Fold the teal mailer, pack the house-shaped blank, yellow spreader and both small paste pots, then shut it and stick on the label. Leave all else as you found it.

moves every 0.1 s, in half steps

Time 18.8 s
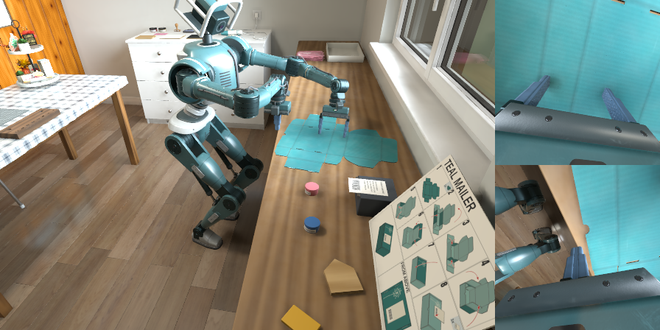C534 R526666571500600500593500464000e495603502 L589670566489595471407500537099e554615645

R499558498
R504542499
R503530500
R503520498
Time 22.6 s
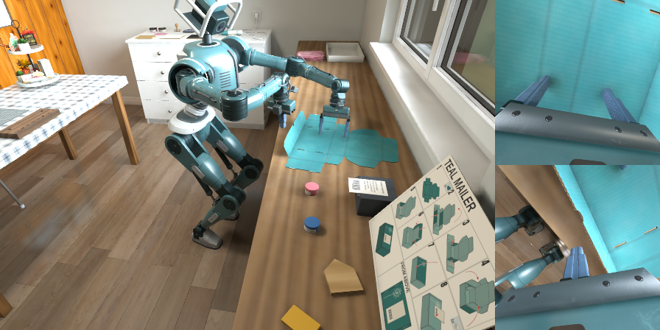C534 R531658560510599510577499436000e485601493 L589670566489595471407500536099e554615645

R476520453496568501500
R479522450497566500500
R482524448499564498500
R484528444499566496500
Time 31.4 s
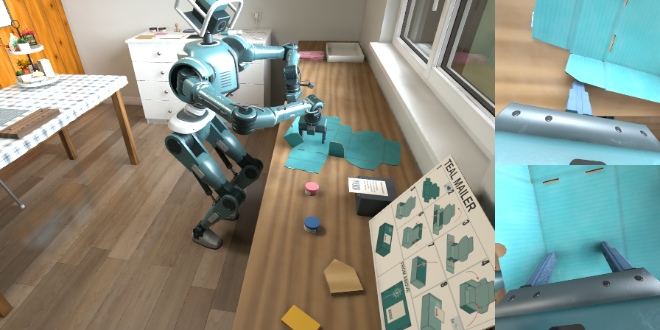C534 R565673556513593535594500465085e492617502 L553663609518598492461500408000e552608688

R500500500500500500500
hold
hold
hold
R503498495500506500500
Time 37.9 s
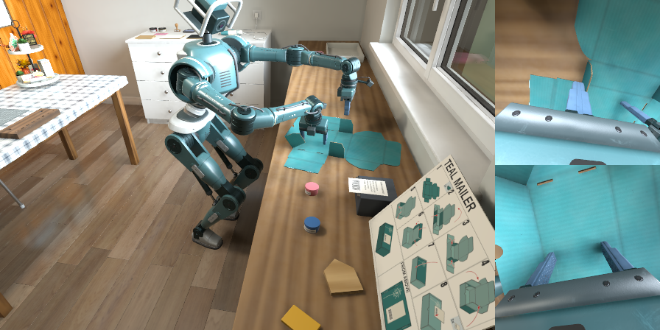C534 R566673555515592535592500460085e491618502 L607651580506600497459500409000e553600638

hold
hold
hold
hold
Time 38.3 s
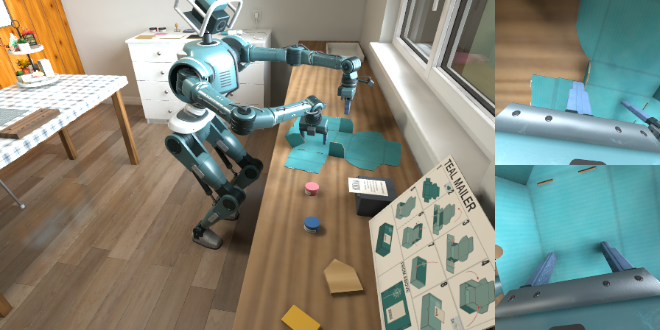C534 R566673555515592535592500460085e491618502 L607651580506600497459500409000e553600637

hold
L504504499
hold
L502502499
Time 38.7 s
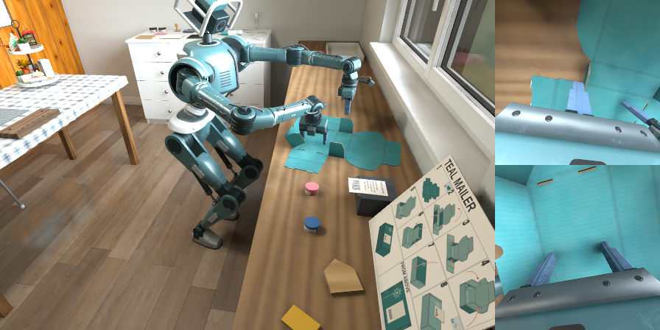C534 R566673555515592535592500460085e491618502 L607651580506600497459500409000e553600637

hold
hold
R486516511
R478516520
R478518520
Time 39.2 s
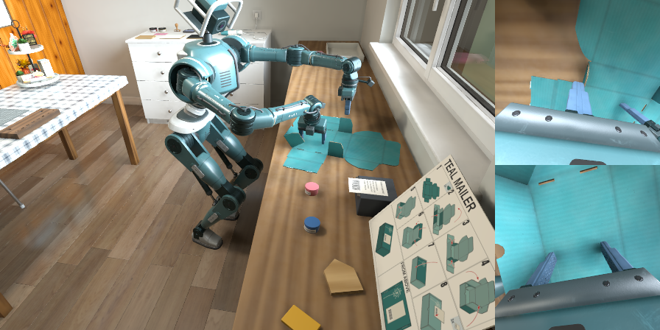C534 R564673556515592535592500460084e491618501 L607651580506600497459500409000e553600637

hold
hold
hold
R498520501 L503496510502528503540
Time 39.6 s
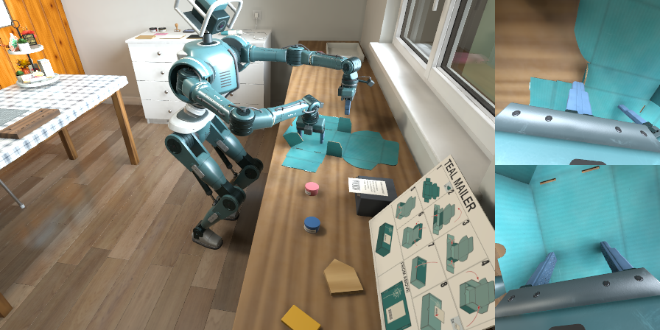C534 R563673557515592535592500460084e490618501 L607651580506600497459500409000e553600637

R500522500 L504490518505554506540
L505490519505566506540
L501494514505566506540
R500522500497500500500 L501498512504566505540
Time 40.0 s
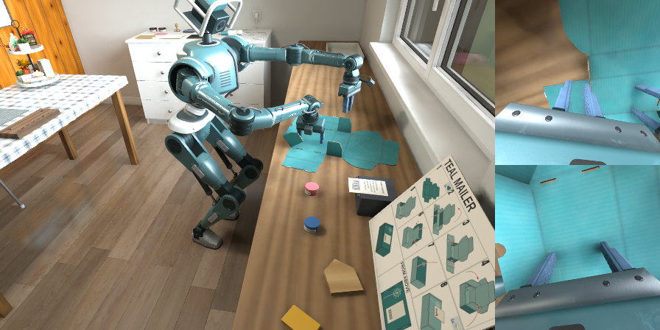C534 R563673557515592535592500460084e490618501 L607649584501600499425501434027e553599636

L499498506502564503540
L498502497503568500540
L493506488502574499540
Re498508501 L487510480500580497540e502498506
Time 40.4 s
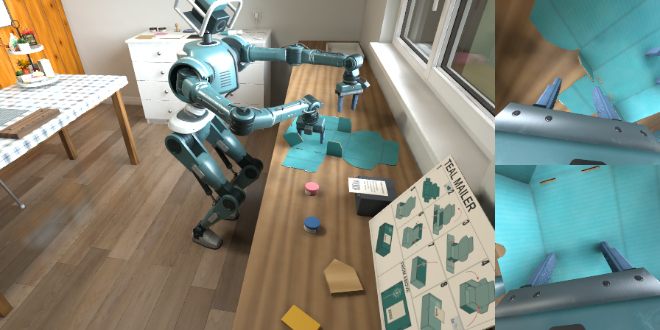C534 R563673557515592535592500460085e491618501 L606649583501600500402501479063e553599636

L487512477499582496540
L486516476499576496536
L484522477499564496500
L488526484500544497500
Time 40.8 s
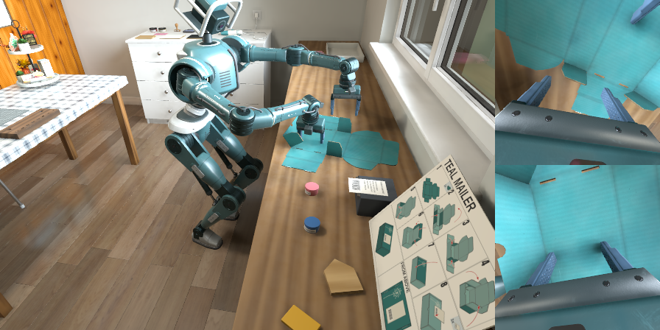C534 R563673557515592535592500460085e491618501 L603652578505600499405505532099e554600638

L493532491499524498500
L496552495500510500500
L497564502
L489540506502500503500
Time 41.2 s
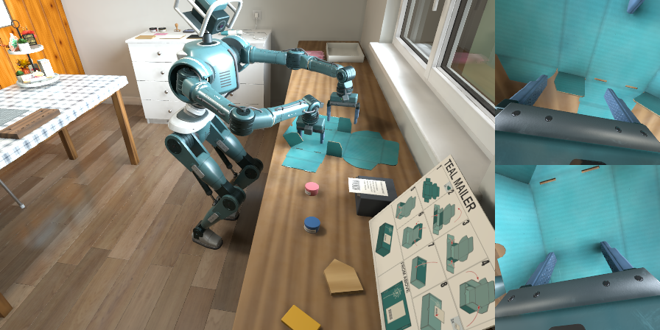C534 R563673557515592535592500460085e491618501 L601661577505600498410505543108e554605639

L480502510502498506500
L473474511504500512500
L470464514508500517500
L466464514509500518500e502476499
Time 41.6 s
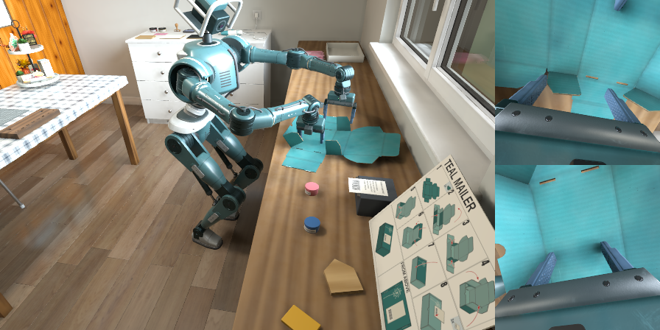C534 R563673557515592535592500460085e491618501 L597658580499600501410498543110e554604641

R502522499 L462468517509500521500
L456480522509500521500
L450490521509500521500
L447500524509500518500
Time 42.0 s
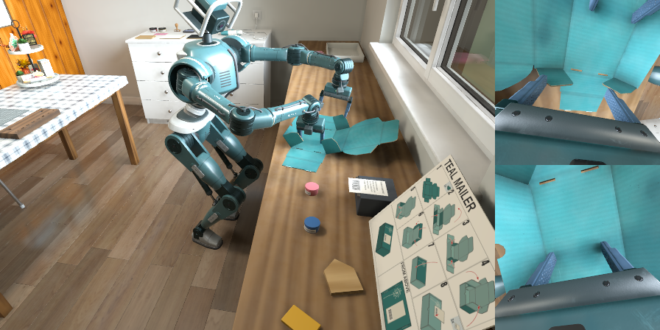C534 R563673557515592535592500460085e491618501 L589650583489599505410488542110e555601644

L447510524
L456524522502500503500
L467534516498500494500
L482534509498500497500
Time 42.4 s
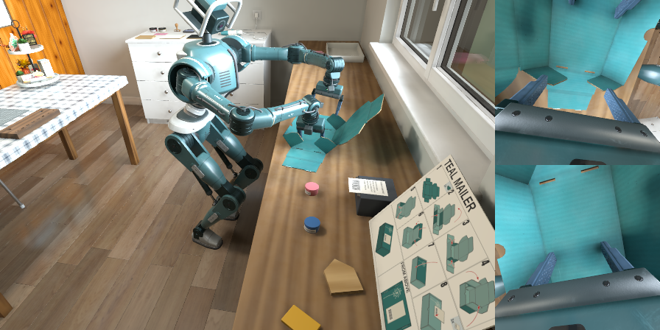C534 R563673557515592535592500460085e491618501 L581650587491599505410490542108e557602653

hold
hold
hold
R502522499500502500460 L501526502501500504460
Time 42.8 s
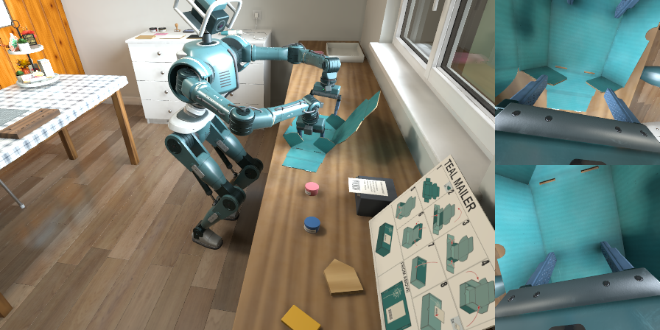C534 R563673557515592535592500460085e491618501 L580651587494600503410493542107e557602655

R500514497497502500460 L503528500499500498460
R497468490494504502460 L504528499499500498460
R493418475491508505460 L503526500500500500460
R474382451486524511460e489426473 L500528500500500500460
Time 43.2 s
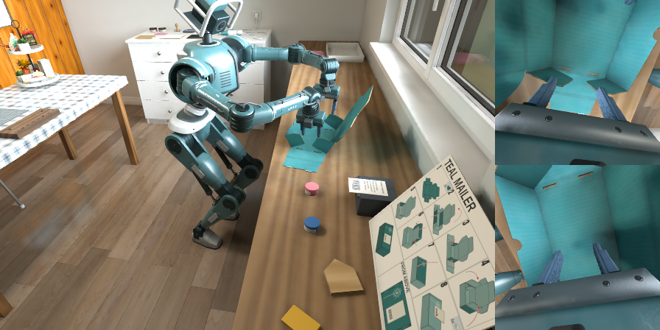C534 R562662554514594530590501456053e491614499 L581653587499600501409499542071e557603657

R454394429480540520460e481420469 L498528501501500502460
R447428417480554523460 L500530503502500503460
R448464414480562523461 L501532502501500502460
R452490420482568522500 L501532502499500498468
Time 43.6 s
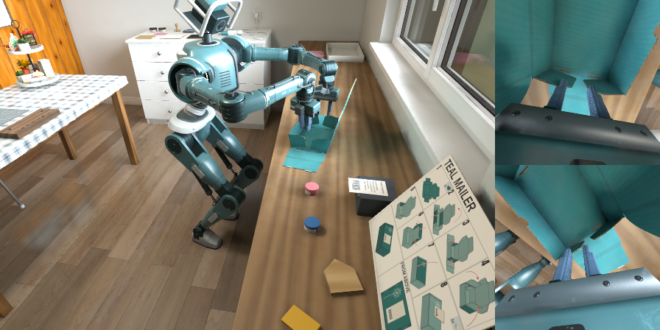C534 R551648537507599512565505424017e485602493 L581655587501600500410500543033e557604657

R461502428484570518500 L503534500496500495500
R466510430487572513500 L503534500495500491500
R469514428489572511500 L503532500494498487500e499506524
R475520420493574508500 L503530500495500491500
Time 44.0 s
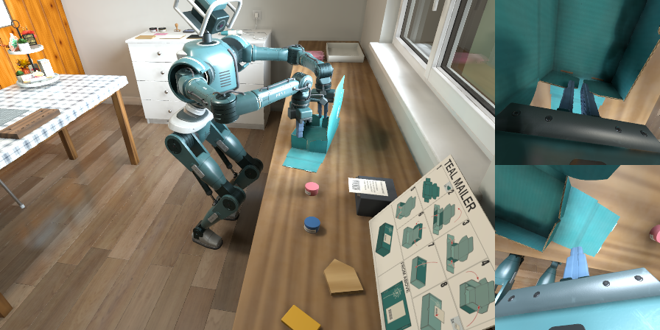C534 R544650522501600501519501402000e478600488 L581658586510599496410510542013e557605661

R483530407497576505500
R487552393500580503500e457514478 L501528502501500502500
R493572391500578500500e464520483
R498580423500556500500e474526490
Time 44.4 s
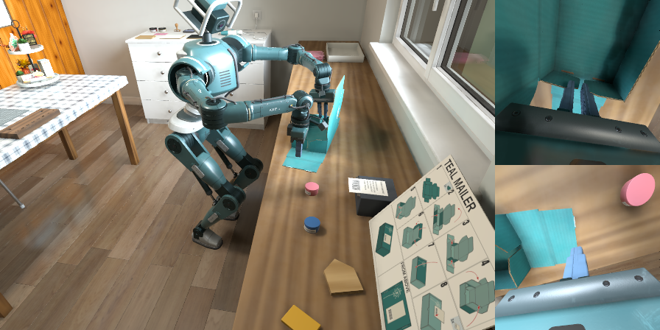C534 R541661501500600500464500407000e470603484 L581658586511599495410512542013e557605662

R500576462500526500500
R504564492500508500500
R504550499 L501526502
R504538502
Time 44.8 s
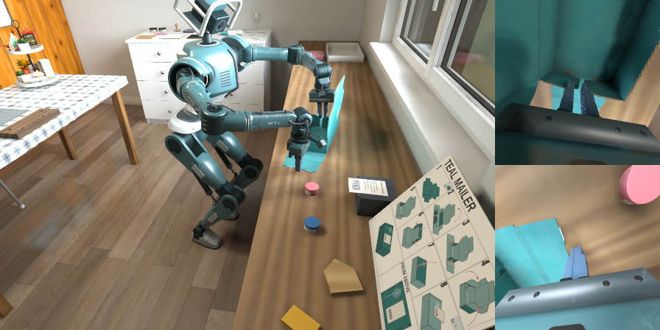C534 R541673499500600500458500409000e469608484 L581658586511599495410512542013e557605662

R503526500
hold
R502510499
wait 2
R510506503500498500500
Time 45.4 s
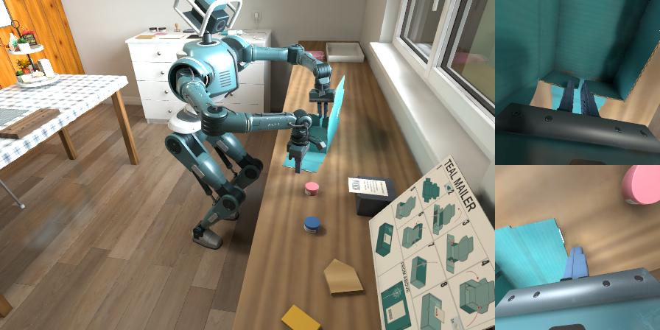C534 R541674499500600500458500409000e469609484 L581658586511599495410512542013e557605662

R515504506
R517504512500498500500
R512500516
R511480517
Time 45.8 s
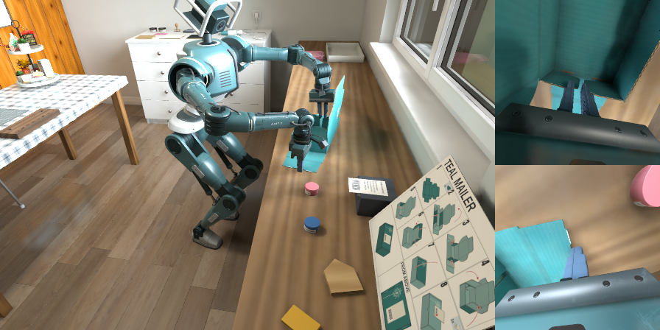C534 R543674501500600500458500409000e471610485 L581658586511599495410512542013e557605662

R508456514503498498500
R513444523518498491500
R517448535536498484500
R519464541551498478500e466506486
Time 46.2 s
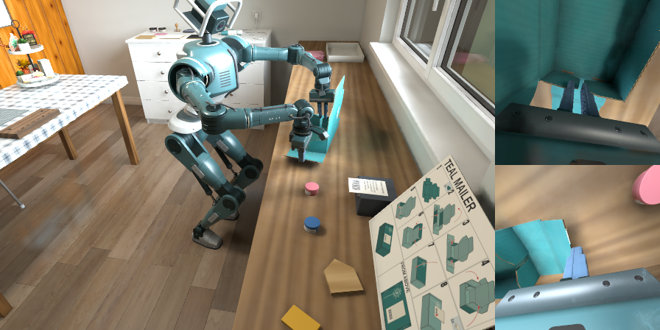C534 R545663505507599515460517410000e469607484 L581658586511599495410512542013e557605662

R521480542557500475500e462516487
R520506538547500478500
R516526530530498486500
R511524517515500493500
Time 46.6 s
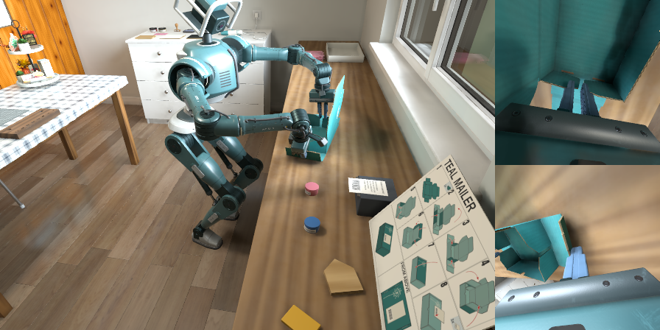C534 R548664511519589541464546419000e464612482 L581658586511599495410512542013e557605662

R505506506506500498500
hold
R503502500
R504502502504500499540
